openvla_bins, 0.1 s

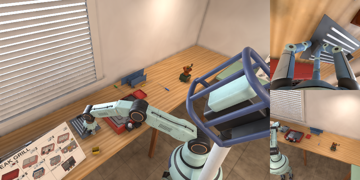R -338 308 1247, -18 65 74, -64 -65 41, 16, tips 0 -20 147, 6 13 141, -6 13 141. Base. Camera 1103, 4 -77 -64

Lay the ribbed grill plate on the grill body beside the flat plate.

128 128 128 128 128 128 3 128 128 128 128 128 128 128 128 128 128 128 128
